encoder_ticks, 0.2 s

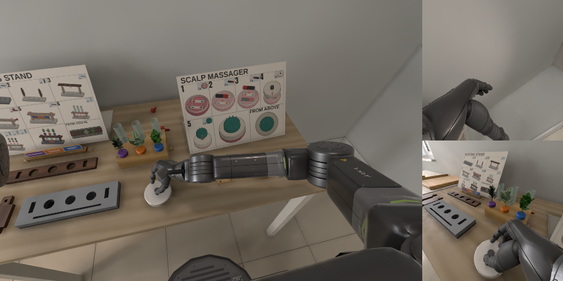R joints 52 24 -88 100 26 -39 85, 394 98 63, -18 54 -82, 95 31 0, 16, tips 16 25 125, 15 69 126, 6 43 74, -10 40 66, -22 39 59. L joints 76 20 -20 85 90 -60 72, 525 37 679, -22 -97 6, -98 22 -5, 96, tips 15 12 123, 21 -106 124, 4 -106 125, -13 -107 122, -28 -104 102. Torso joints 355. Base. Head -12 51. Camera 71 -15 661, 61 -14 -78, -22 -98 0
2637,2327,1048,3188,2346,1605,3020,16,16,25,125,15,69,126,6,43,74,-10,40,66,-22,39,59,2912,2275,1818,3015,3069,1371,2862,96,15,12,123,21,-106,124,4,-106,125,-13,-107,122,-28,-104,102,355,0,0,2048,1906,2624

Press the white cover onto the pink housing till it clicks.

2636,2327,1048,3189,2344,1604,3021,15,16,25,125,15,69,126,6,43,74,-10,40,66,-21,39,59,2912,2275,1818,3015,3070,1371,2862,96,15,12,123,21,-106,124,4,-106,125,-13,-107,122,-28,-104,102,355,0,0,2048,1906,2624
